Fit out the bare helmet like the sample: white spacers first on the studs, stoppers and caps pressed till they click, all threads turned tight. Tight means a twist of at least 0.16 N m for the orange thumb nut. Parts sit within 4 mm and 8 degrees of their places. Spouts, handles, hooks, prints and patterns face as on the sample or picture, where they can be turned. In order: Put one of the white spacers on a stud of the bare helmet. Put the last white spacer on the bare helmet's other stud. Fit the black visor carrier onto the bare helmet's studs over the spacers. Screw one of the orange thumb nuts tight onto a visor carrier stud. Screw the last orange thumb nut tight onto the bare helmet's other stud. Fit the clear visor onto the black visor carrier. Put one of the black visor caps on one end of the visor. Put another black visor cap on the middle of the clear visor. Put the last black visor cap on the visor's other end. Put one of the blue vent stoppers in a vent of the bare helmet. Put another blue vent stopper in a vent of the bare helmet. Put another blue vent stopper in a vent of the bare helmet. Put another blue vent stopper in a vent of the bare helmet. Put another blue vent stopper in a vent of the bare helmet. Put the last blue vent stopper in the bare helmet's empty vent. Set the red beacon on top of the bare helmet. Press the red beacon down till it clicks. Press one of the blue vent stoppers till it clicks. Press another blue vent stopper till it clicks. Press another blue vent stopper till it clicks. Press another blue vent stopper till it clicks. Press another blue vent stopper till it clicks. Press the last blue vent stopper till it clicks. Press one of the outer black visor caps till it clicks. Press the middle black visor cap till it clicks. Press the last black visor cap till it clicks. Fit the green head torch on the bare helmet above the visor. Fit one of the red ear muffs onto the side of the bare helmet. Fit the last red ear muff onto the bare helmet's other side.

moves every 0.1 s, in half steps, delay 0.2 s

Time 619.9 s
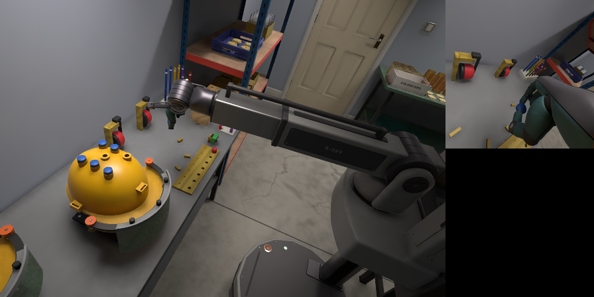C540 R475635432499600505477495597001t518532604i518563605m507533570r492528564l483531557e510586397

R475454406
R469460404
R467470401
R464482400
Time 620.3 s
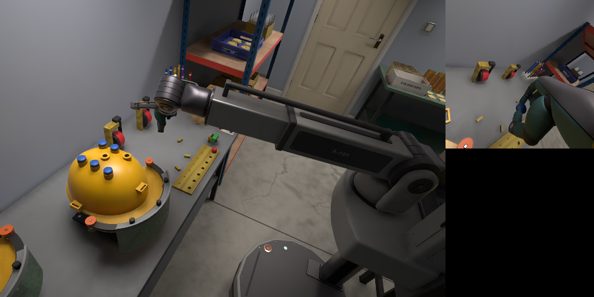C540 R470624411499600505477495597001t518532604i518563605m507533570r492528564l483531557e504577379

R461494402
R460508410
R463518422
R472520445
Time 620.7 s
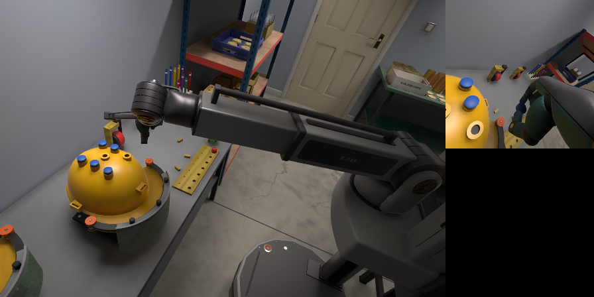C540 R462621389499600505477495597001t518532604i518563605m507533570r492528564l483531557e495576360

R482516466
R491508485
hold
hold
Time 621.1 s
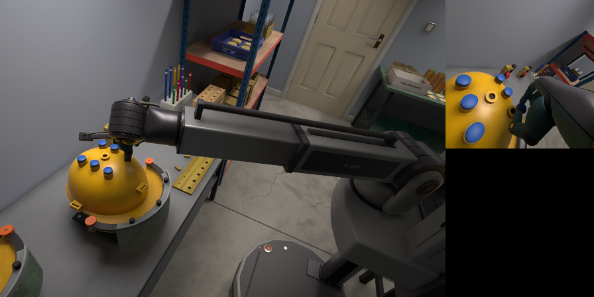C540 R456625377499600505477495597001t518532604i518563605m507533570r492528564l483531557e491578353

hold
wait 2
R500500504
hold
R500500504
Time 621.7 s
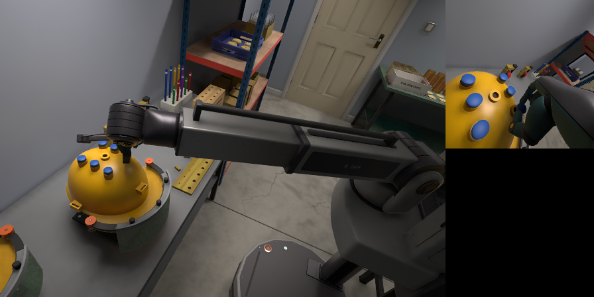C540 R456625377499600504477496597001t518532604i518563605m507533570r492528564l483531557e491578353

hold
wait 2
R499502503
R497504502
R497504502
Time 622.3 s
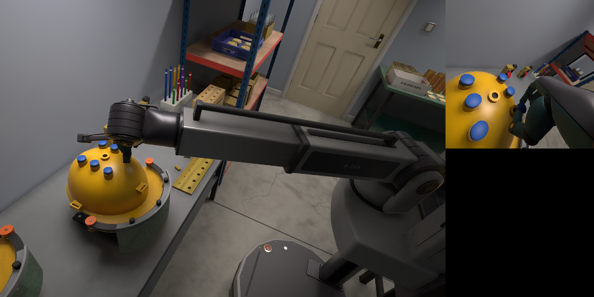C540 R456625378499600504477496597001t518532604i518563605m507533570r492528564l483531557e491579353

R497504502
R499504503
R499506503
R499506503
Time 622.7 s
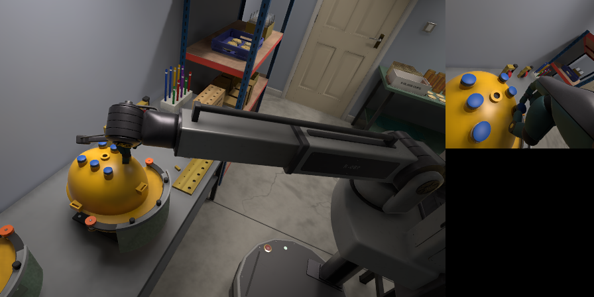C540 R456626377499600504477496597001t518532604i518563605m507533570r492528564l483531557e491579353

R499506503
R501508502
R501506502
R499504503
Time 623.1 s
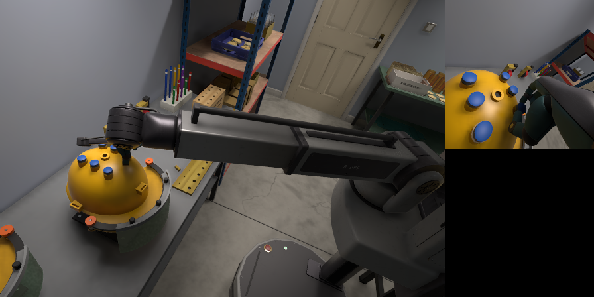C540 R456628378499600504477496597001t518532604i518563605m507533570r492528564l483531557e491581353

R499500503
hold
hold
hold
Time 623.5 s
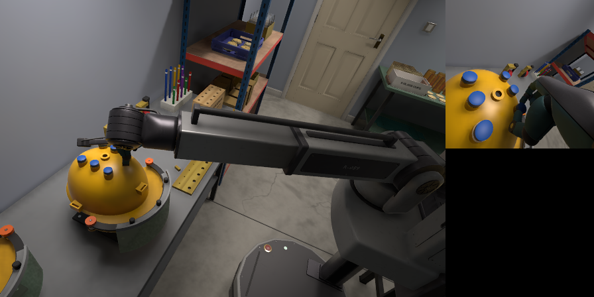C540 R456628377499600504477496597001t518532603i518563605m507533570r492528564l483531557e490581353

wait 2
Rt500501499i501497499r500500499l501500500
Rt499500500i500501500r500500499l501500500
Rt500499500r499500500l500500501
Rr499500500l500500501
Rt500498500i500500499r500500499
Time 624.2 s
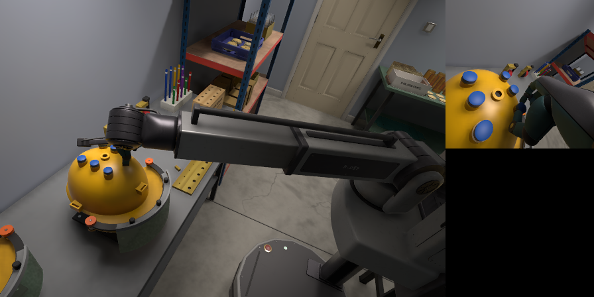C540 R456628377499600504477496597002t518532603i518565606m507533570r492528564l483531556e490581353

Rt500498500i500501500r500500499
Rt499494500i499505500m500500501r500500501
Rt499490501i499508500m500501508r500501505l500501504
Rt499494501m500502509r500501505l500501506
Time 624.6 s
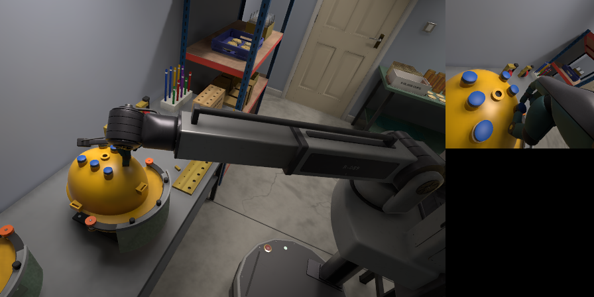C540 R456628378499600504477496597006t518529603i518566605m507533570r492528565l482531557e490581353

Rm499502509l500501510
Rm499502508r500502507l500500506
Rm499502507r499502507l500501504
R499492503m500501503l500501502
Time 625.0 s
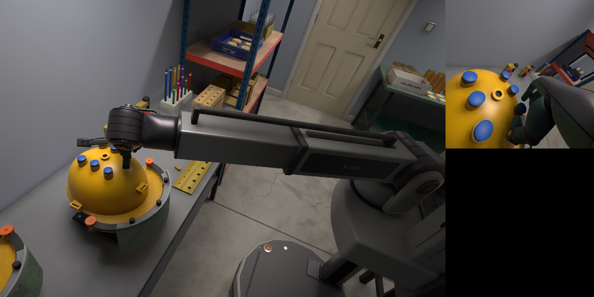C540 R456628378499600504477496597016t517523604i517573605m506535581r492530572l482532565e490581353

R499480503i500499500m500501503r500501503l500501505
R506474506l500500504
R514474515r500500501l500500502
R529482529l500500501
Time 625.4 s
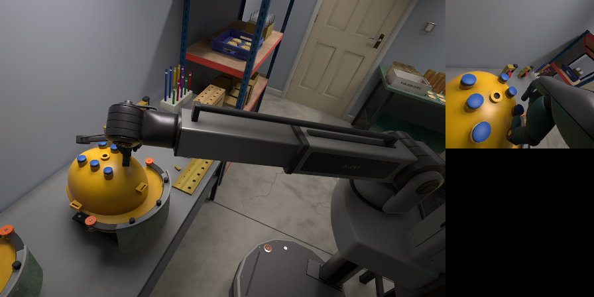C540 R456624378499600504477496597016t517523604i517573605m506536586r492532578l482532570e491578353

R547490549
R561498564500498500500
R571508572500494500500
R574518577500492500500
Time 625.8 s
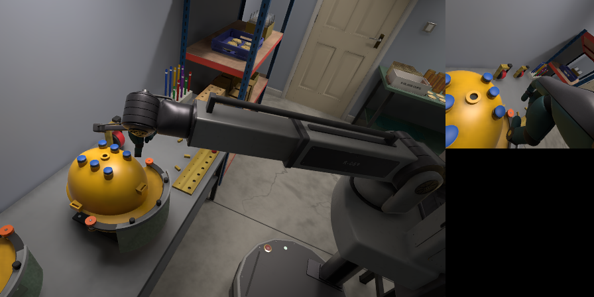C540 R466622387499600504476496597016t517523604i517573605m506536586r491531578l482532570e501576362

R573524580500492500500
R569532578500492500500
R566540577500492500500
R564546576500492500500
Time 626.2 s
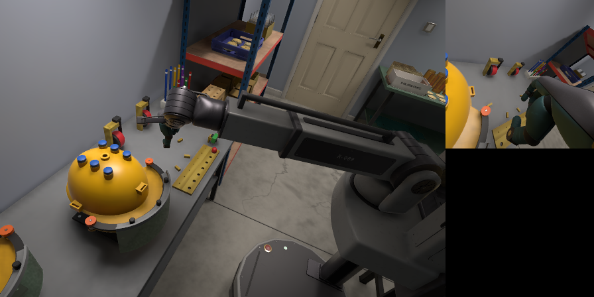C540 R482627404498600504470496595016t517523604i517573605m506536586r491531578l482532570e519581377

R561548576501492502500
R558554575501492502500
R555558574500490500500
R554562572502490499500
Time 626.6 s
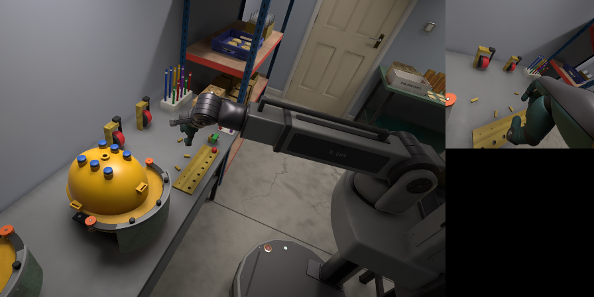C540 R495638420497600503464496593016t517523604i517573605m506536586r491531578l482532570e535590391

R551564570502492499500
R548566569500492500500
R548568569500492500500
R546570570502492499500
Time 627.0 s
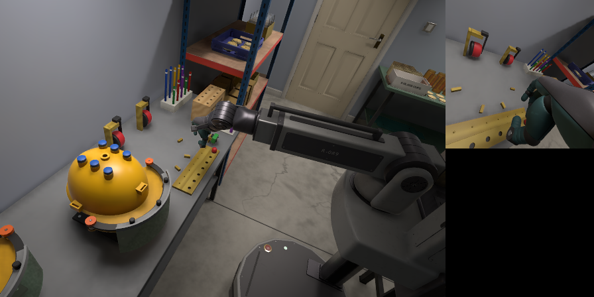C540 R507653436497600503457496590016t517523604i517573605m506536586r491531578l482532570e547602404

R545570569502492499500
R545570569502492499500
R548570569502492499500
R546564566500492500500
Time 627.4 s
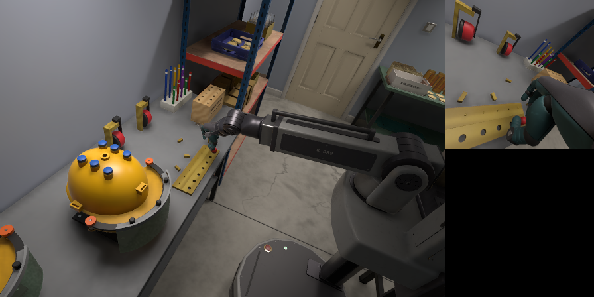C540 R517668451497600504451495587016t517523604i517573605m506536586r491531578l482532570e557614416

R544556562500492500500
R538542552502494499500
R526528536502496499500
R515516521
